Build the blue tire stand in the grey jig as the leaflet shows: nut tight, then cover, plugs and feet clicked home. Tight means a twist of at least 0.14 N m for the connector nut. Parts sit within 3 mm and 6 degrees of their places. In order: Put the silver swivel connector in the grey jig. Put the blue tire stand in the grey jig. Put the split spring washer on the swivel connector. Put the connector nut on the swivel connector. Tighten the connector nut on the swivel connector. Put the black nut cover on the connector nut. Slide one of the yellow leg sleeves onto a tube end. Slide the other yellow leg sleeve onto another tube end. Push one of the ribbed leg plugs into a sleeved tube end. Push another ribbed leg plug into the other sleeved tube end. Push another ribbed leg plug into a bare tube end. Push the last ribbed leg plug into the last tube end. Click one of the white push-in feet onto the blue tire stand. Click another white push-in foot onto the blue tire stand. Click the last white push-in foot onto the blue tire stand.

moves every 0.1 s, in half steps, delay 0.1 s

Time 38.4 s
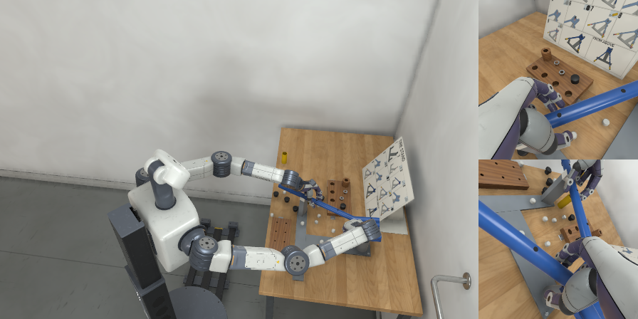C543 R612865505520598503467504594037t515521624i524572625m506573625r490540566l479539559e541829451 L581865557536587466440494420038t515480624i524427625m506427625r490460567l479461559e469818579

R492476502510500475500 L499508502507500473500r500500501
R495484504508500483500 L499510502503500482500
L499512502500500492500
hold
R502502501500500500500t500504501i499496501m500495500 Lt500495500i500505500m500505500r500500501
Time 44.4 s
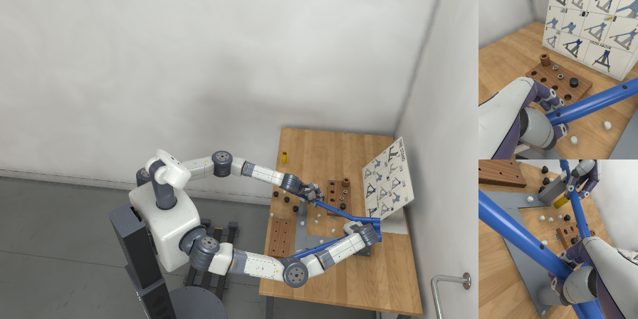C543 R612866504521597508468499595000t516545621i523553624m506545618r490543556l478542551e540832448 L582866557535589471438498421008t515467623i524441625m505446623r490456556l478458551e470817578

hold
R497494497t501524488m499490492
hold
hold
L495496497496496499500
R496496495499500502500 Li495524488m500506496
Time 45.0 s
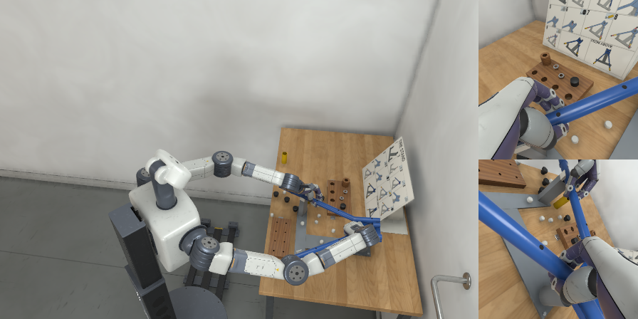C543 R612867504520598509468498595000t516545621i523553624m505545618r490543556l478542551e540831448 L582867557534589471439497421008t515467623i524441625m506446623r490456556l478458551e470817577

R496498495499500504500m499489491 L497496497498498499500
R496500495 L495498497498498501500
R497502497502500506500 L495498497498498501500
R497502497
R497500497501500504500t500523489 L495496497498498499500
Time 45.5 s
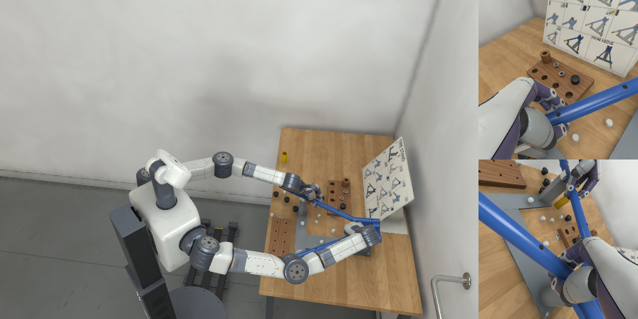C543 R612868504517598508468497595000t516545621i523553624m505545618r490543556l478542551e540831450 L582867557531591471439495421008t515466623i525441625m506446623r490456556l478458551e471817575

hold
hold
hold
R495496495501500504500 L497496497497498497500i494525487m500506497
R495500495500500506500 L497496497496498499500
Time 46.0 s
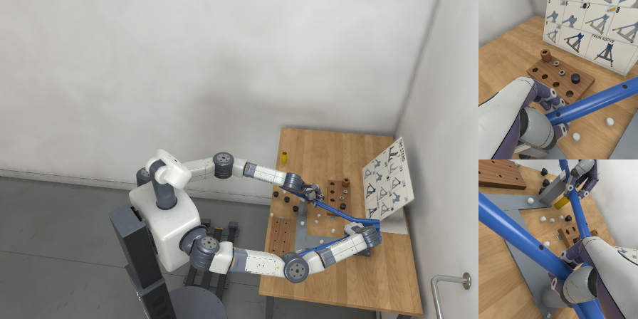C543 R612869504516598509468497595000t516544621i523552624m505545618r490543556l478542551e540830450 L582867557529591471439494421008t515466623i525441625m506446623r490456556l478458551e472817574

R497504497500500506500 L497498497496498501500
R497504497502500506500 L498498499499498502500
R497504497502500506500i495480490m499488490 L498498499
R497502497502500506500 L498498499498498501500
hold
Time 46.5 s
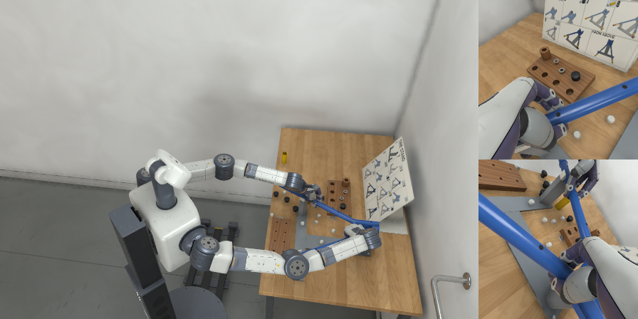C543 R612871504511599509469495595000t516544621i524552624m505545618r490543556l478542551e541828454 L582868557525592471439492421008t515466623i523441625m506446623r490456556l478458551e473817572

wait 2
Rt500512495i497490496m500494495 Lt503479492i498513495m500503499
Rt500501500i500499500m500499500 Lt501500500i500501500m500501500r500500501
Rt500498500i500502500m500502500 Lt500502500i500498500m500498500r500500501
Rt500496500i500503499m500504500 Lt500504500i500496500m500496500r500500499
Rt499488501i501511500m501514502r500499502l500499501 Lt500509500i500491499m500487500r500501502l500501502
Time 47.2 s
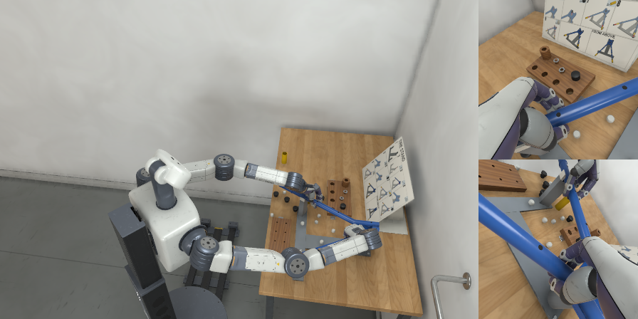C543 R612871504511599509469495595000t517542621i524556624m505548619r490543556l478542551e541828454 L582868557526592470439492421015t515470623i523437626m507442624r490456556l478458551e473817572

Rt498476502i500519500m501525504r500499504l501497503 L498498499499498498500t500515500i500485499m500481500r500503506l501503504
R498500499t499482503i499517501m501528505l501498505 Lt500509500i500489499r500502504l500502504
Ri499509501m501515504r500499506l500499503 Li500496500m500494500r500502505l501502504
Rt500497501i499502501m500503502l500500502 L501504502t500500501m500500501r500501506l501500504
Rr500499505l500500502 Lr500501507l501500504
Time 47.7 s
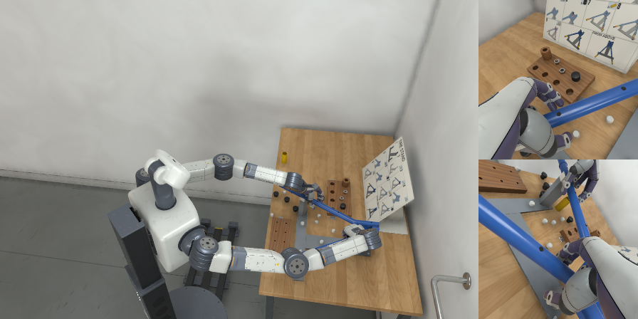C543 R611871504511599509469494595041t515520625i524575625m507576625r490541563l478539556e541828454 L581867557527592471440492421041t515481624i523425625m507425625r490460563l479461557e472816572

Rr500500502 Ll500500502
Rr500500502l500500502 Lr500500504l500500501
hold
Rl501500502
Rr500500501 Lr500499503
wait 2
R500478500
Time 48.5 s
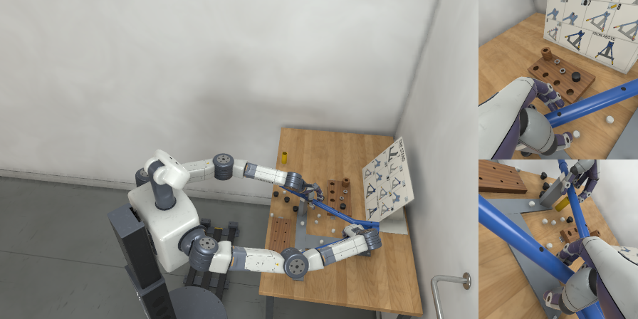C543 R611871503511599509469494595040t515520625i524574626m506575625r490540566l479539559e541828454 L581866557527592471440492420041t515481625i523425625m507426625r490460567l479461559e472816572

R499452498 Lr500499502
R499434498
R498436499
R498458501 Lr500500501
hold
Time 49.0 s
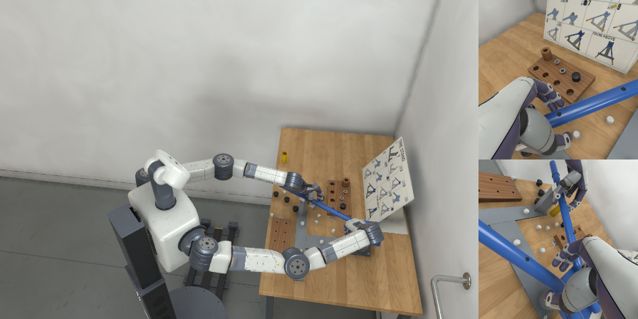C543 R611858503511599509469495595040t515520625i524574626m506575625r490540567l479539559e542825452 L581866557527592471440493420041t515481625i523425625m507426625r490460567l479461559e472816572

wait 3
Lr499500501
hold
R502504501
R505508503 Lr500499501
hold
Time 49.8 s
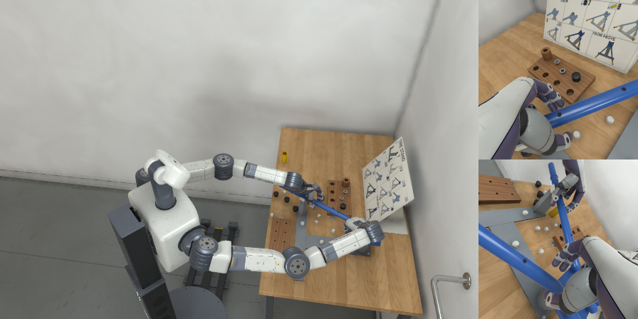C543 R611858503511599509469494595040t515520625i524574626m506575625r490540567l479539559e542824452 L581867557527592471440492420041t515481625i523425625m507426625r490460566l479461559e472816572

hold
Lr500500501
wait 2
Rt500499500i500501500
Rt500494501i499507501m499493497
Rt499484501i496518501m499478483
Rt500475500i495523500m500470462
Rt500476497i494522497m500481462
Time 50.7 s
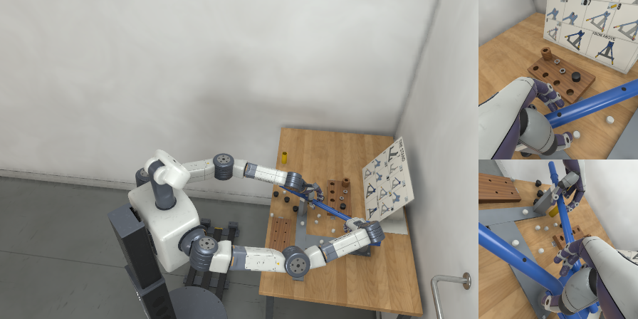C543 R611859503511599509469494595053t515503626i520593627m505550604r490540567l479539559e542824453 L581867557527592471440492421041t515481625i523425625m507426625r490460566l479461559e472816572

Rt500484497i495513497m501494472
Lr501500501
Rm501499494
Rm500499497
Lr500500501
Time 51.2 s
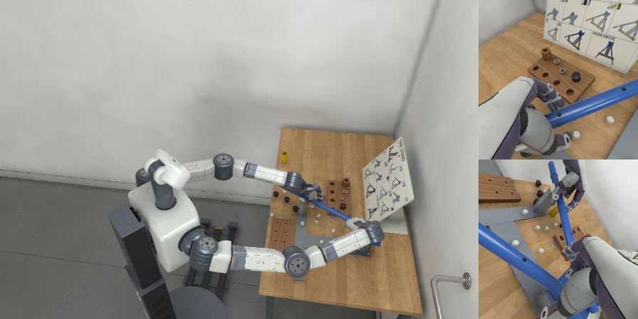C543 R611859503510599509469494595072t515487623i515606624m506544575r490540567l479539559e542824453 L581867557527592471440492421041t515481625i523425625m507426625r491460566l479461559e472816572

Rm500500499
hold
Lr499500501
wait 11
Lr501500502
hold
hold
L497484503r500500501
L492460508
L485438514500500500500r499500500e485464537
L472436520502502501500r499500499e480460549
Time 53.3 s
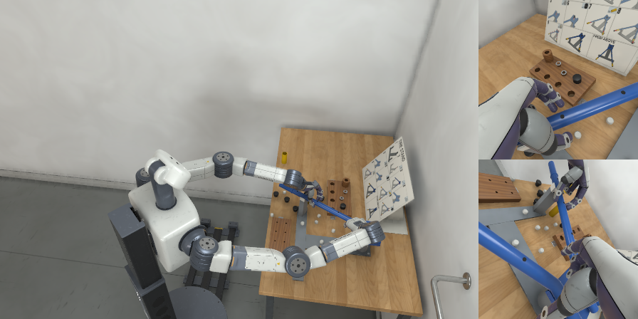C543 R611859503510599509469494595072t515487623i515606624m506544574r490540567l479539559e542824453 L580860558527592471440492420041t515481625i523425625m507426625r490460567l479461559e471813576

Re501496496 L444444530502506501500
L418456541505508503500
L398468551507510504500
L392478551507510504500
L392482551508510506500
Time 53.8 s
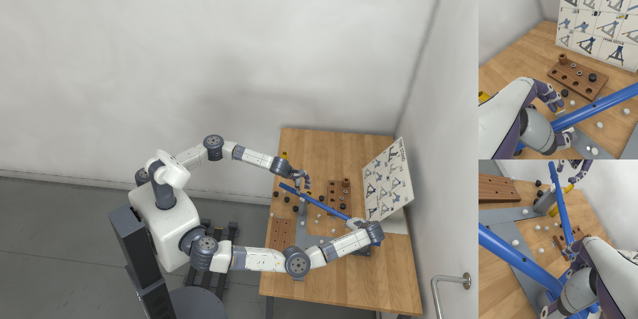C543 R611859503510599509469495595072t515487623i515606624m506544574r490540567l479539559e542824452 L560850568524594474435495424040t515481625i523425625m507426625r490460566l479461559e458806599

L392484551508512506500
L390486551508514508500
L390484551508514508500e409484569
L389482549510514508500e407482561
L389482549510514508500e400482557
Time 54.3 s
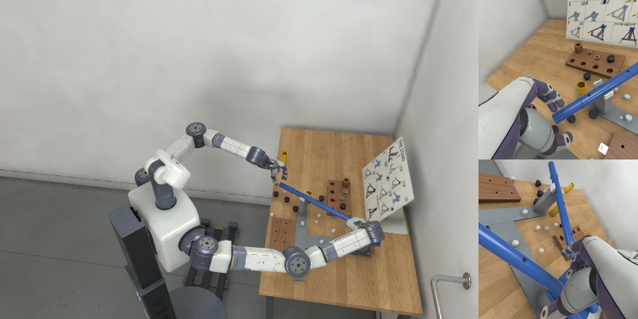C543 R611859503510599509469494595072t515487623i515606624m506544574r490540567l479539559e542823452 L533846580517596479428498431040t515481625i523425625m507426625r490460566l479461559e436803617

L391482549510514508500e397482549
L392478551510514508500
L392478551510514508500
L392476551510514508500
L392476551510514508500
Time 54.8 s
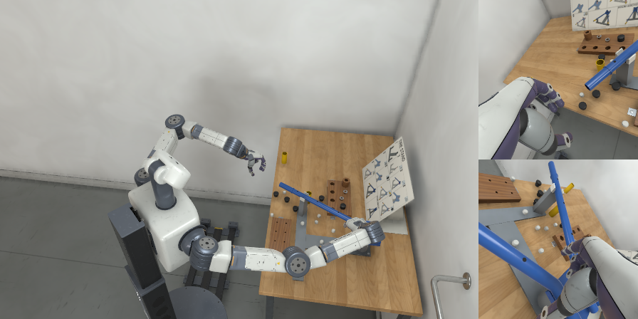C543 R611859503510599509469494595072t515487623i515606624m506544574r490540567l479539559e542823452 L506841592510599487421500439040t515481625i523425625m507426625r490460566l479461559e410799627

L391476549510514508500
L391474549510512506500e379490505
L394474550510512506500
L392474551508512506500
L392474551508512506500
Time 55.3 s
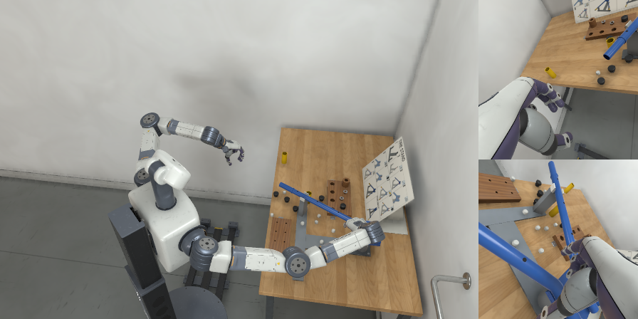C543 R611859503510599509469494595072t515487623i515606624m506544574r490540567l479539559e542824452 L480835604504600494415501448040t515481625i523425625m507426625r490460566l479461559e380799627

L392476551508510506500
L395476548508508506500
L408478542505508505500
L425482535503506503500
L454490521
